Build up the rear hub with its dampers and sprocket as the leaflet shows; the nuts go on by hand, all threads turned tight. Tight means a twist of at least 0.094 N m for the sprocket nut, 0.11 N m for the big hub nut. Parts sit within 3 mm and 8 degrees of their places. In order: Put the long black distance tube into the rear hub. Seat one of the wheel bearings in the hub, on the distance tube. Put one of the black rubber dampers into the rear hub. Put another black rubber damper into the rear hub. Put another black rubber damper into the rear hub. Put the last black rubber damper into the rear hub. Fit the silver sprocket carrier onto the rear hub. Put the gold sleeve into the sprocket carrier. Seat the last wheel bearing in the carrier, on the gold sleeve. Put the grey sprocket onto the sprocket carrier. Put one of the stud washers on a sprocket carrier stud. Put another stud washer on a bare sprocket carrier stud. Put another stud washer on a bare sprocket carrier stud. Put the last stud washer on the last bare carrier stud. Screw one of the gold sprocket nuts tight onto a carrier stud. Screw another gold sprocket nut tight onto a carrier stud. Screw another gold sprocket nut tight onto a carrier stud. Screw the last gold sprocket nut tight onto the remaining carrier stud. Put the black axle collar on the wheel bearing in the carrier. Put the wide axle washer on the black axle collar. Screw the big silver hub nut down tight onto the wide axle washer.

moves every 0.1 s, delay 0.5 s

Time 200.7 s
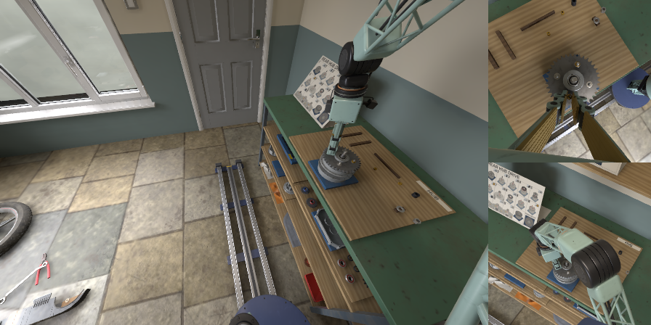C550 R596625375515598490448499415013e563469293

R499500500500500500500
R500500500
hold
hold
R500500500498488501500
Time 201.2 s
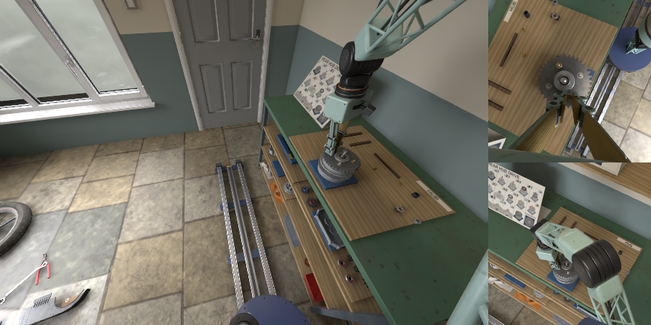C550 R596625375515598491413508451019e563469293

R500500500496476502500
R500500500495467503500
R500500500495462504500
R500500500494460504500
R500500500494461504500
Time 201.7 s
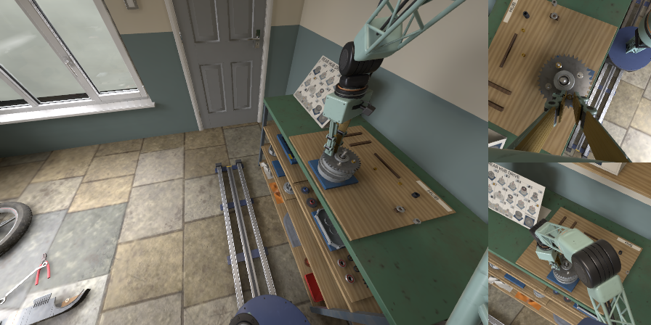C550 R596625375515598491414508450019e563469293

R500500500494461504500
R501500500494460504500
R500500500494460504500
R500500500494460504500
R500500500494461504500
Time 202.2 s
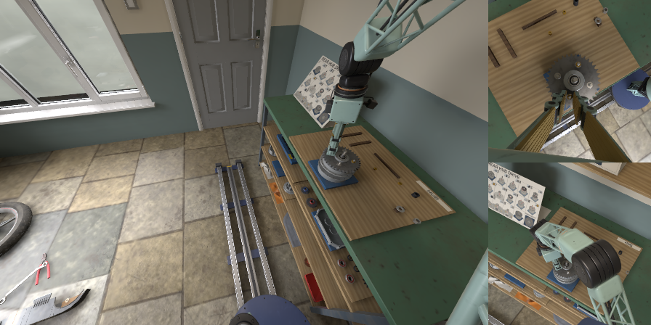C550 R596625375515598491463497407019e563469293

R500500500494460504500
R500500500494460504500
R500500500494460504500
R500500500494461504500
R500500500494461503500
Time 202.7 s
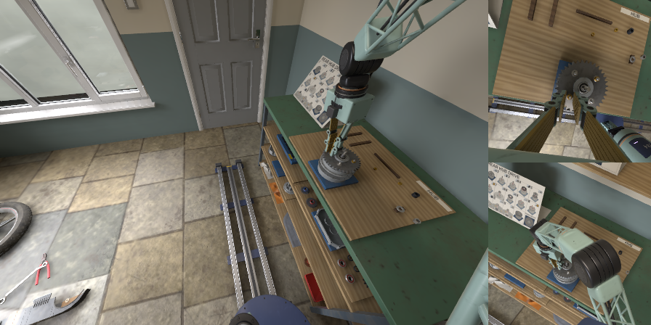C550 R596625375515598491537486408019e564469293

R500500500495460504500
R500500500494460504500
R500500500494460504500
R499500501494460504500
R500500500494460504500
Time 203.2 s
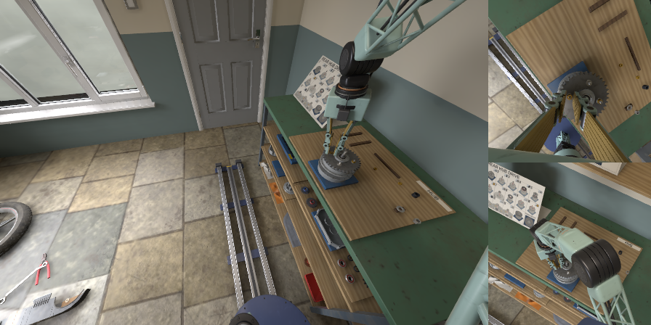C550 R596625375514598490590483459019e564469293

R500500500494461504500
R500500500495461504500
R500500500495460504500
R500500499494460504500
R500500500494460503500
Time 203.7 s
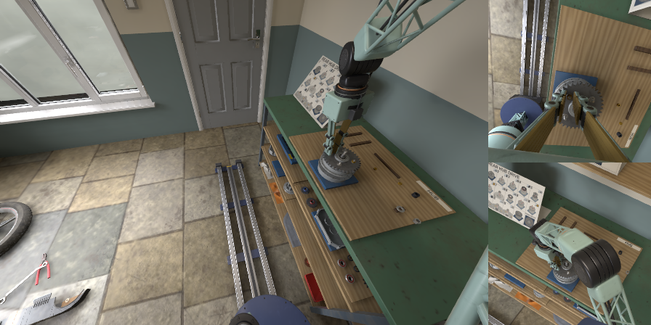C550 R596625375515598490593490534019e563469293

R500500500494460503500
R500500500494461504500
R500500500494461504500
R500500500494460504500
R500500500494460504500
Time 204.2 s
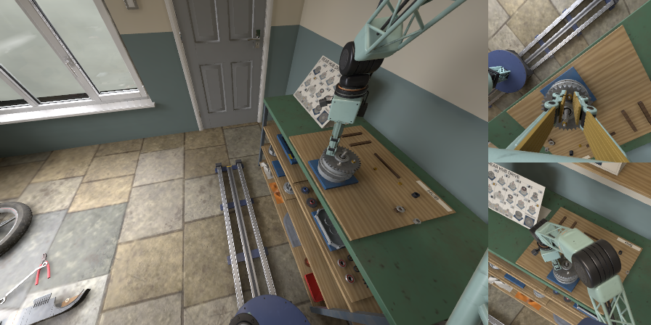C550 R596625375514598490546502589019e564469293

R501500500494460504500
R500500500494461504500
R500500500495462504500
R500500500496469503500
R500500499497477502492
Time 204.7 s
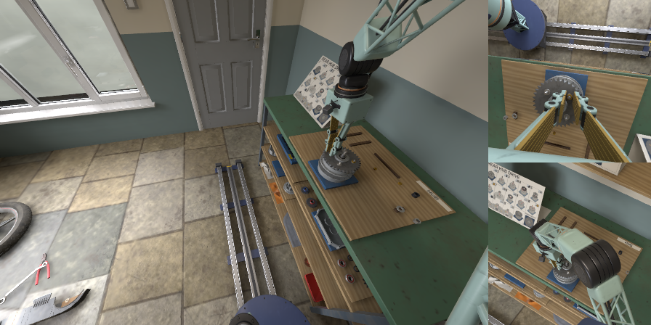C550 R596625375515598490472513595019e563469293

R500500500498488501500
R500500500
hold
hold
hold
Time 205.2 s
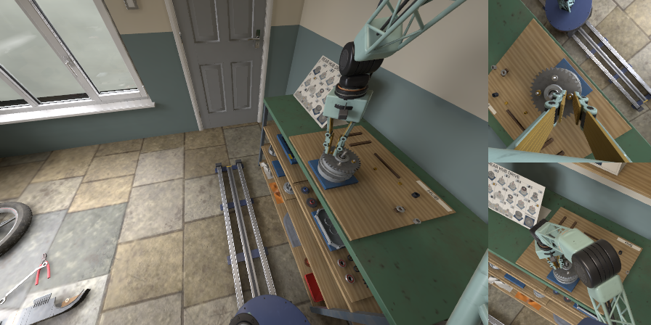C550 R596625375515598491419517556019e563469293

R500500500502512499500
R500500500503524498500
R500500500505533497500
R500500500505537496500
R500500500506540496500
R500500500506540496500
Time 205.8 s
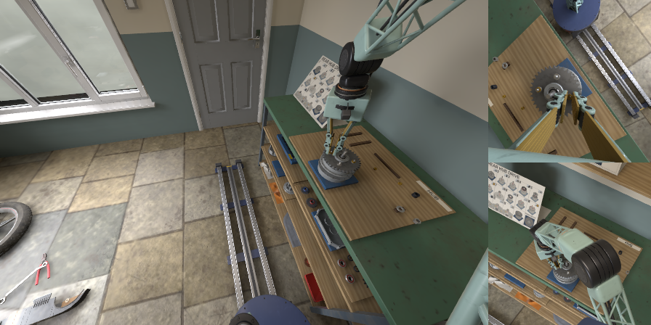C550 R596625375515598491416518551013e563469293

R500500500506540496500
R500500500506539496500
R500500500506539496500
R500500500506540496500
R500500500506540496500
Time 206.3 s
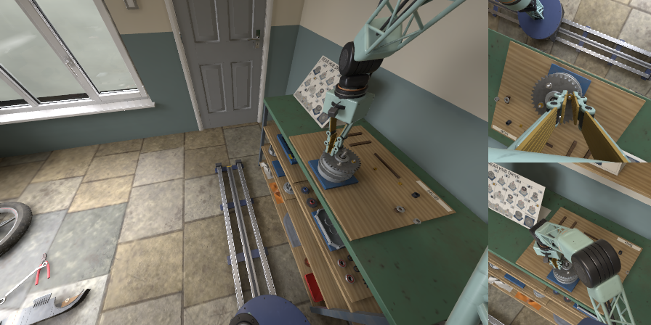C550 R596625375515598490460515591013e564469293

R500500500506540496500
R500500500506540497500
R500500500506539497500
R500500500506539496500
R500500500506540496500
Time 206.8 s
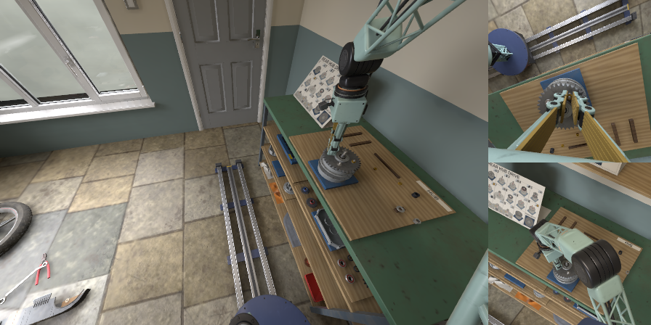C550 R596625375515598491534504594013e563469293

R500500500506540496500
R500500500506540496500
R500500501505540496500
R500500501506540496500
R500500500506539496500
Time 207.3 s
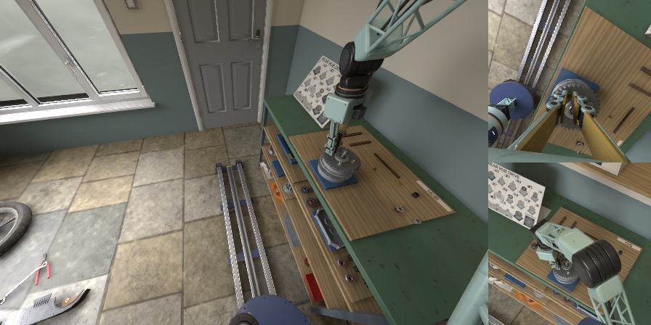C550 R596625375515598491589491546013e563469292

R500500500507539496500
R500500500506540496500
R500500500506540496500
R500501500506540496500
R500501500506540496500
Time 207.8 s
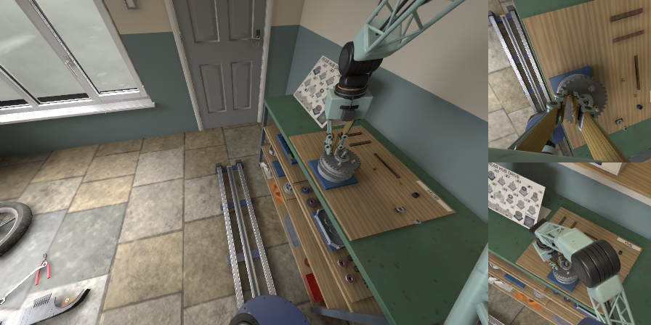C550 R596625375515598490594483472013e563469293

R500500500506540497500
R500500500506539497500
R500500500506539496500
R500501500506540496500
R500501500506540496500
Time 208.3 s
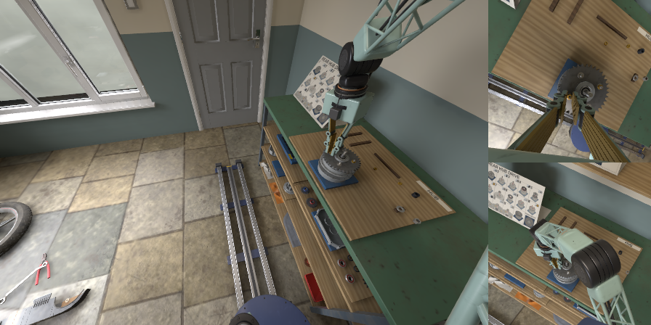C550 R596625375515598490548484414013e563469293

R500500500506540496500
R500500500506539496500
R500500500506538496500
R500500500505531497500
R500500500503522498506
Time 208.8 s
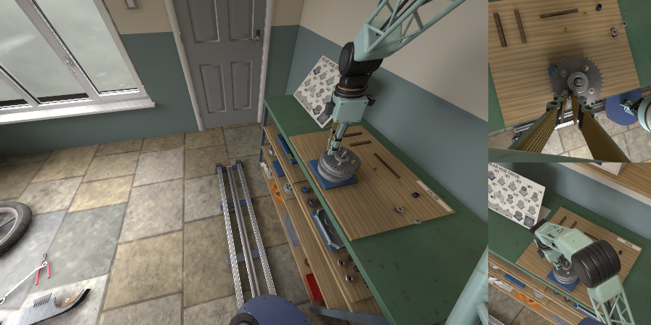C550 R596625375515598490475494403013e564469293

R500500500502512499500
hold
hold
R500500500500500500500
hold
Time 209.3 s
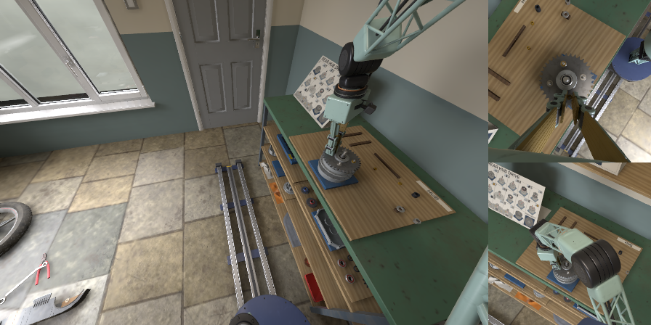C550 R596625375515598490419507442013e563469293

hold
R500500500498488501500
R500500500496476502500
R500500500495467503500
R500500500495462504500
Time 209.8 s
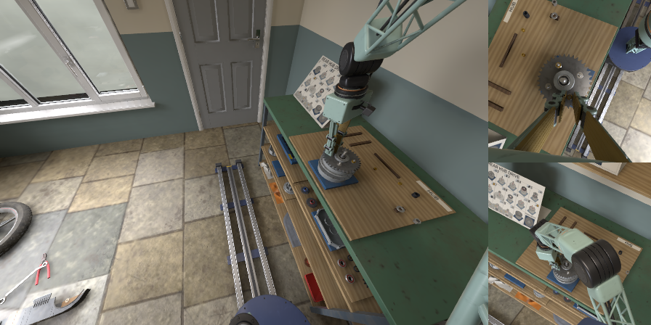C550 R596625375515598491413508451019e563469293

R500500500494460504500
R500500500494460504500
R500500501494461504500
R500500500494461504500
R500501500494460504500
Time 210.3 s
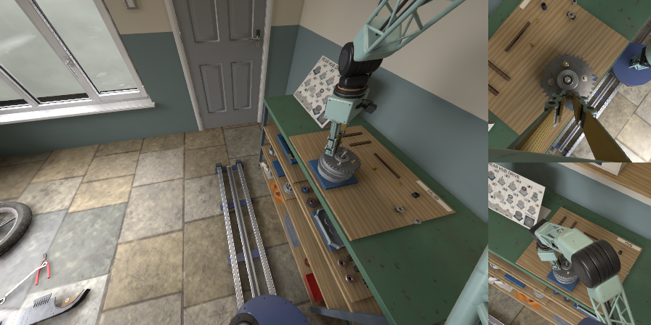C550 R596625375515598490432503427019e563469293

R500500500494460504500
R500500500494460504500
R500500500494460504500
R500500500494461504500
R500500500494461504500
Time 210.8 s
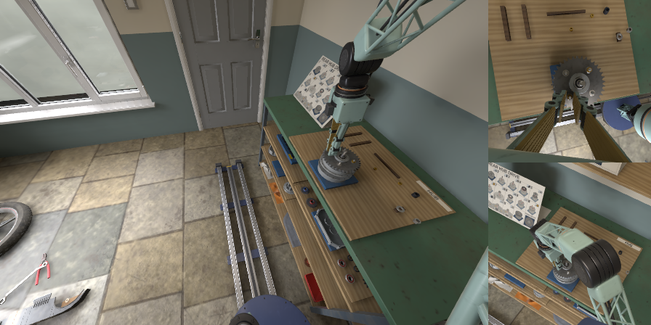C550 R596625375515598491499491400019e563469293

R500500500494460504500
R500500500494460503500
R500500500494460503500
R500500500494460504500
R500500500494461504500
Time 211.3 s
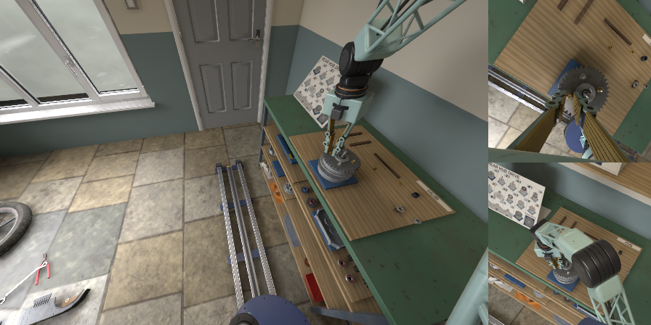C550 R596625375514599491568483429019e564469293

R500501500494461504500
R500501500494460504500
R500500500494460504500
R500500499494461504500
R500500500495461504500
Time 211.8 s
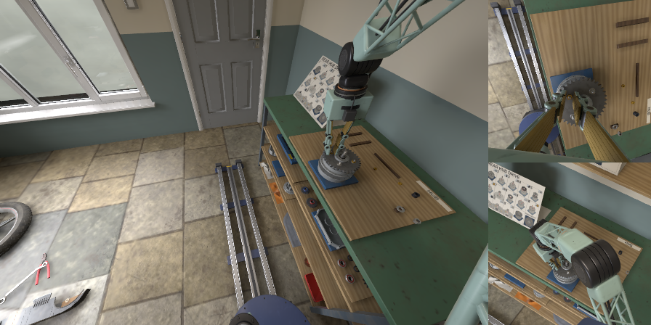C550 R596625375515598490599485497019e563469293

R500500500495460504500
R500500500494460504500
R500500500494460504500
R500500500494460504500
R500500500494461503500
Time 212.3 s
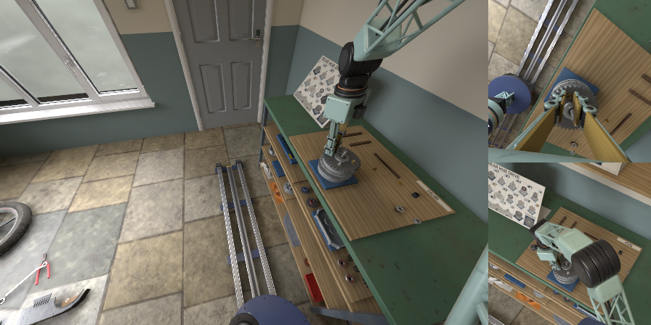C550 R596625375515598490575495566019e563469293

R500501500494461503500
R500500500494460504500
R500500499494460504500
R500500500494461504500
R500500500494462504500
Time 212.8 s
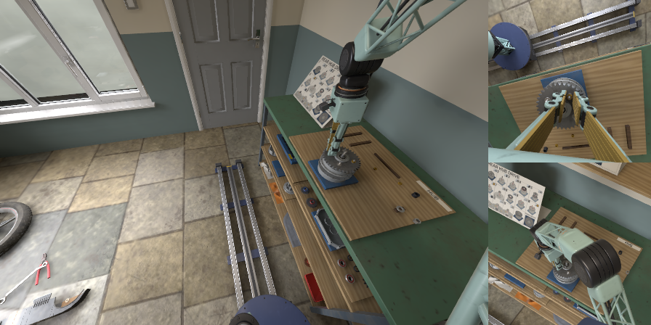C550 R596625375514599491510508599019e564469293

R500501500495468503500
R500500500497477502492
R500500500499488501500
hold
hold
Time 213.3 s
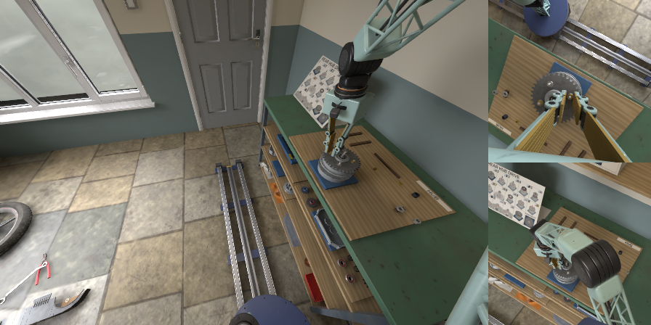C550 R596625375515598490439517578019e563469293

R500500500
hold
hold
R500500500501512499500
R500500500503524498500
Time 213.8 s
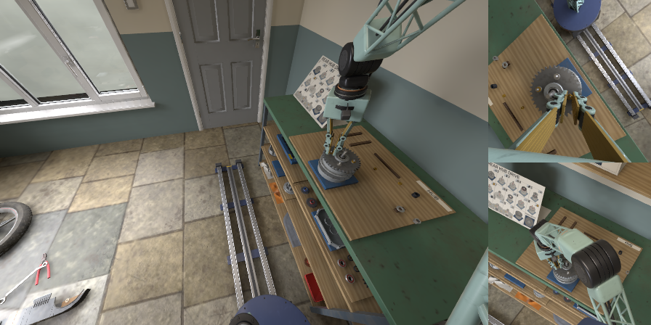C550 R596625375515598491415518550013e563469293

R500500500505533497500
R500500500506537496500
R500500500506539496500
R500500500506540496500
R500500500506540496500
R500500500506539496500
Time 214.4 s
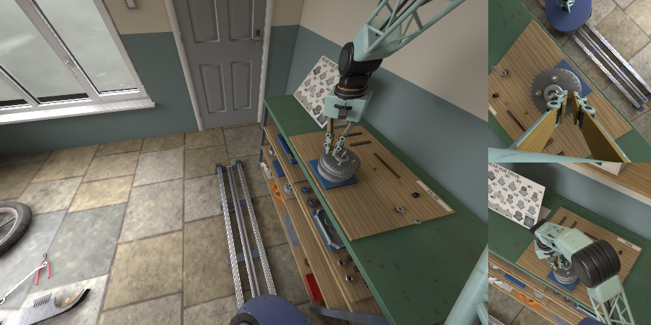C550 R596625375515598490426518564013e563469293

R500500500506539496500
R500500500506539497500
R500500500506540497500
R500500500506540496500
R500500500505539496500
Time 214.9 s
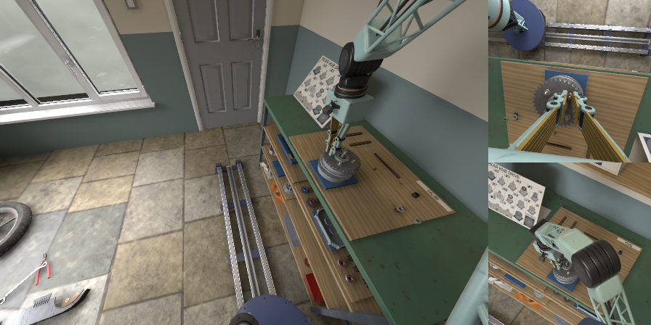C550 R596625375515598491489511599013e563469293

R500500500505539496500
R500500500506539496500
R500500500506539496500
R500500500506540496500
R500500500506540496500
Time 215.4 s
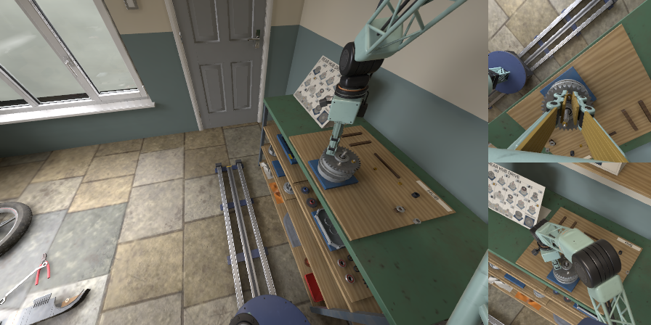C550 R596625375515598491559499580013e563469293

R500500500506539496500
R500500500506539496500
R500500500506539496500
R500500500506539496500
R500500500506540496500
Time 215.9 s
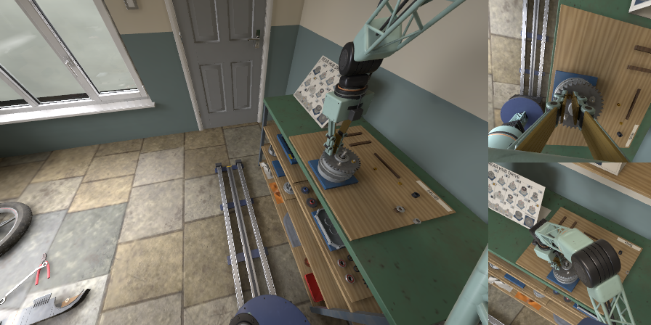C550 R596625375515598490597487519013e563469293

R500500500506540496500
R500500500506539496500
R500500500506539496500
R500500500506539497500
R500500500506539497493
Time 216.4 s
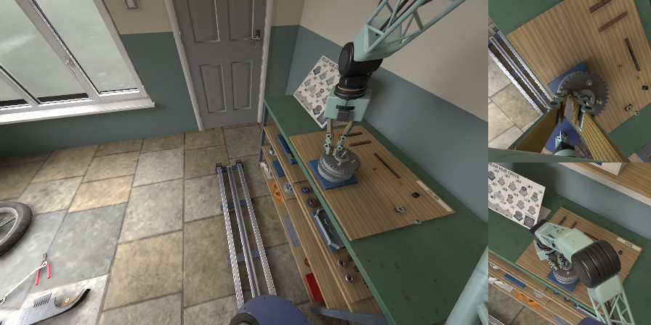C550 R596625375515598490583482447013e563469293

R501501500506539496493
R500501500506539496493
R500501500506539496500
R500501500506540496500
R500501500506540496500
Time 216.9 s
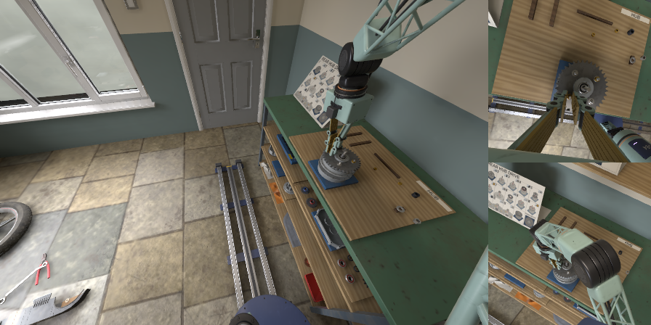C550 R596625375515598490523487404013e563469293

R500500500506538496500
R500500500505531497500
R500500500504523498500
R500500500502513498500
hold
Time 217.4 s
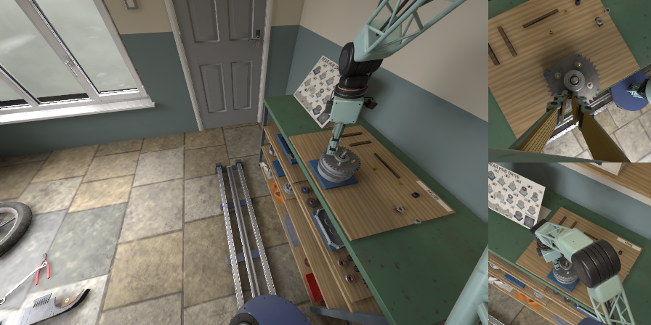C550 R596626375515598490452499412012e563469293

R500500499500502500500
hold
hold
R500500499500501500510
R500500499500501500507
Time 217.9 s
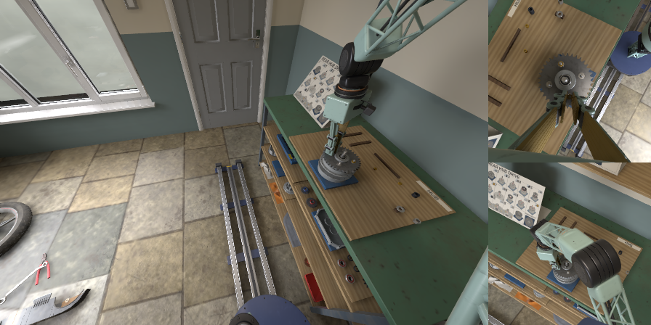C550 R596626375515598491416507446013e563469293

hold
hold
R500501500
hold
hold
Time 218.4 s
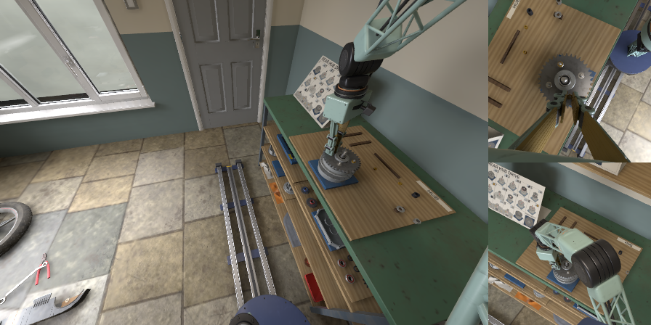C550 R596626375515598491416508447013e563469293

hold
R500492500
R501480500500499500500
R504466500500496500500
R509461500499492501505
R520471500498483503500
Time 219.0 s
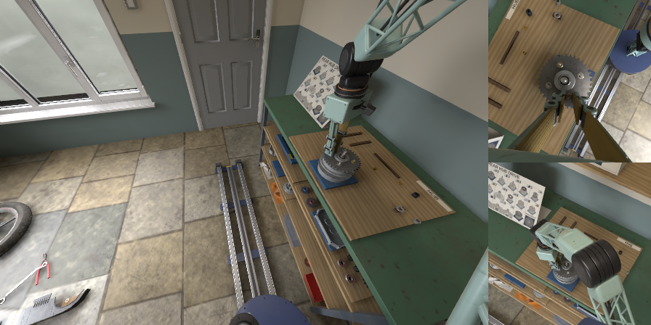C550 R596625375514598491415507447020e564469293

R531486499497474505500
R538504499496468505500
R538514499497467505500
R537520500498467504500
R538519499499467504500
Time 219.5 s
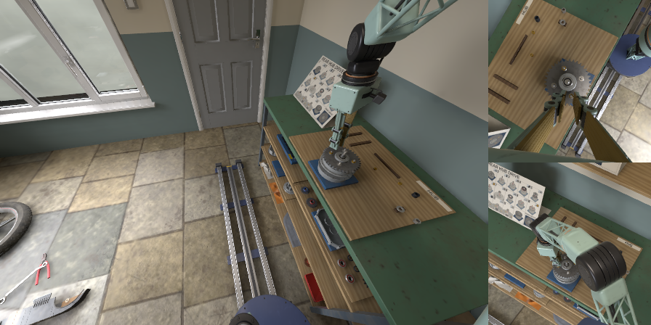C550 R597613375515599491419507442020e563465286

R537518499499467503500
R538519499499467503500
R537519500500467503500
R538518499501467503500
R537518499501468503500
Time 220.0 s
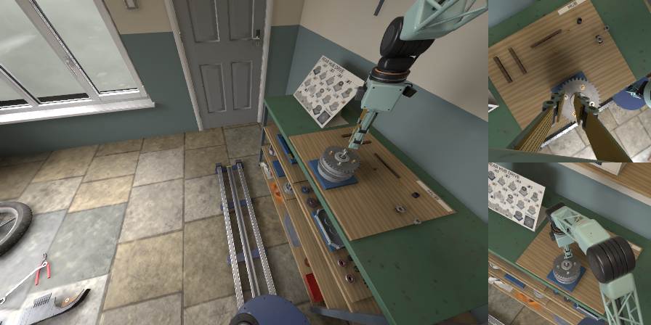C550 R616614375509599493462497408025e574467287

R537518499501467502500
R537519499501467502500
R537519499502467501500
R537520500502468501500
R528525499502474501500
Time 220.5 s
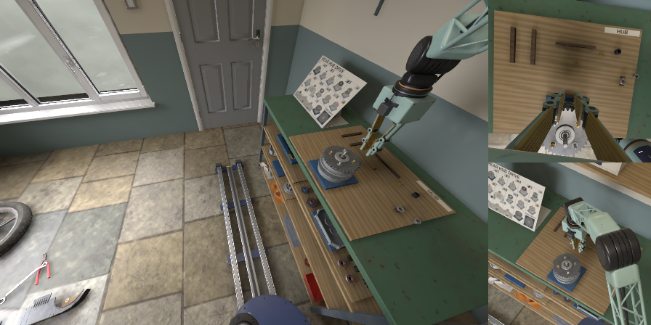C550 R636624374505600496523495403025e588474290

R520532499501482500500
R510532499501491499500
R504525501501497499500
R500513500
hold
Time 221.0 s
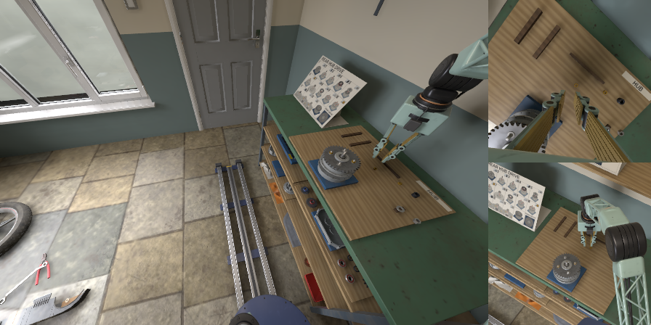C550 R656634374501600499575499434025e603482293

hold
hold
hold
hold
hold
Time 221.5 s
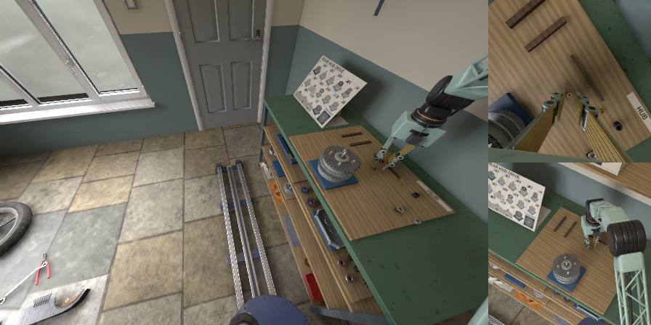C550 R661648374499600500586500448025e610490298

R500506500
R500512500500501500500
R500514501500502500500
R500510500
hold
R500501500
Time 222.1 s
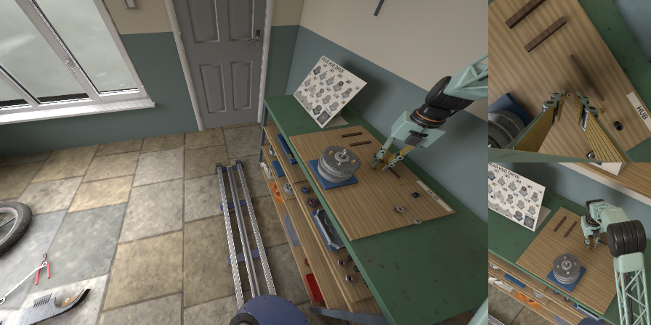C550 R661648374500600500586500448025e610490297

hold
R500500500500500500484
hold
hold
hold
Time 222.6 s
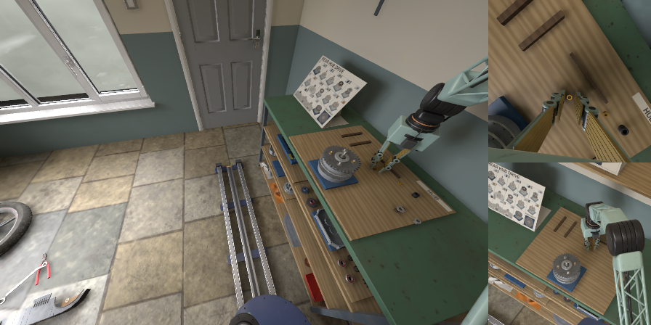C550 R661653374500600500585500447025e611492299

hold
hold
R500500500500500500496
hold
hold
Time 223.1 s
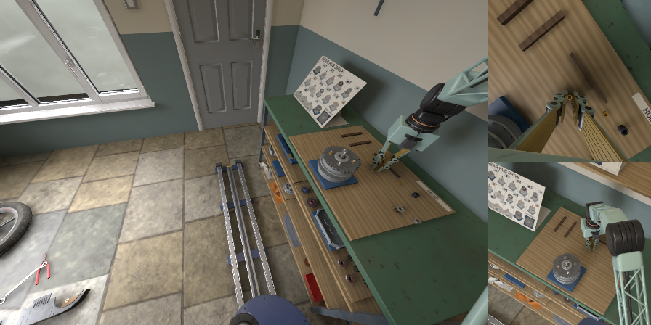C550 R661653374500600500585500447012e611492299

R499490500
R498479500500498500500
R493465500500494500500
R487460502500489500500
R475461502499480500500
R464469503499470500500
R456477504499464501500
R454480504499463501500
R454481504499463501500
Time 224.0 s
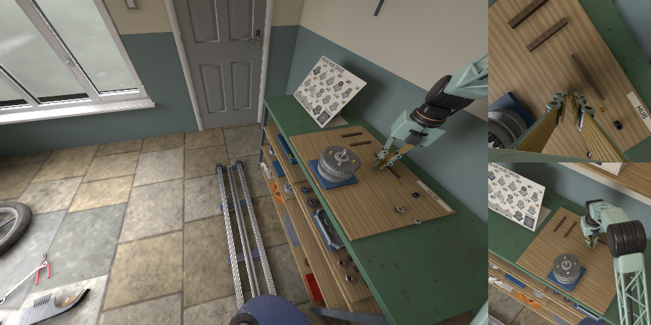C550 R660645374500600501587500450012e608487296

R454481504499462501500
R455481504499463502500
R457483504498465502500
R463485503499469502500
R470490502499475501500
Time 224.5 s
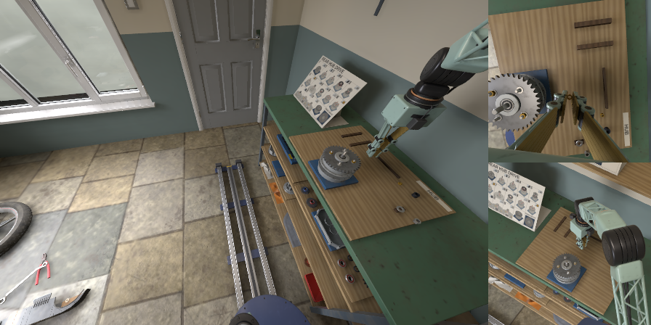C550 R641629376502600501600498502012e593476290

R481500501499484502500
R490509501500491502500
R497510501
hold
R500500500500500500500
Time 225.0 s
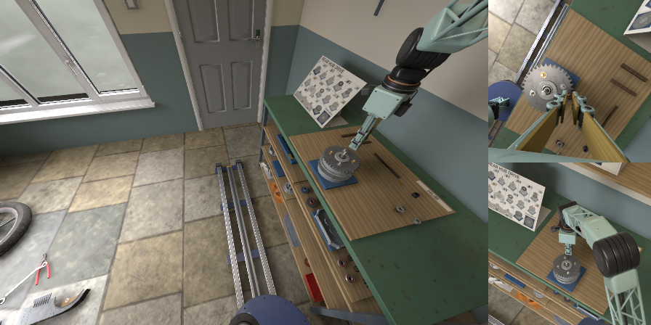C550 R618619378501600500577499563012e580468287

hold
hold
hold
hold
hold
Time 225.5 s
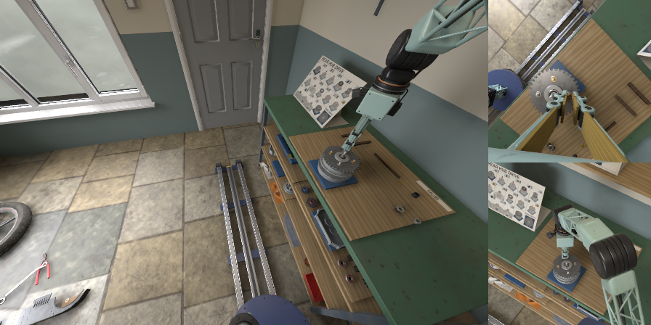C550 R612621378500600500566500575012e577468288

hold
R500504500
R500507501
R500509501
R500508500
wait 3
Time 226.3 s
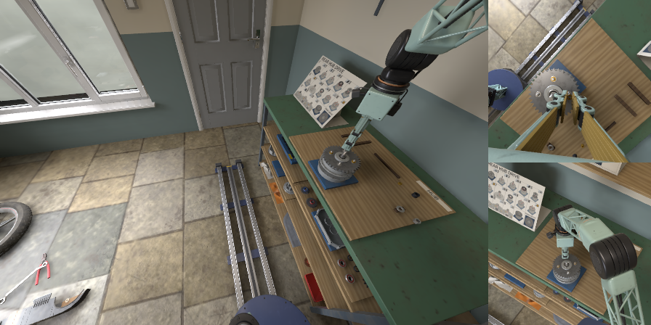C550 R612621378500600500566500575012e578469288

R500500500500512500500
R500500500500524500500
R500500500500532500500
R500500500500536500500
R500500500500539500500
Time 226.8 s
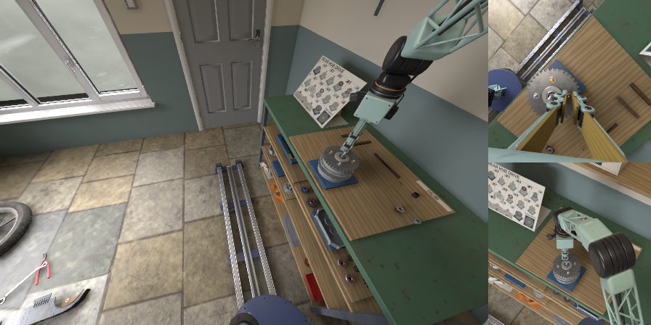C550 R612624378500600500566500575012e578470289

R500500500500539500500
R500500500500539500500
R500500500500539500500
R500500500500538500500
R500500500500539500500
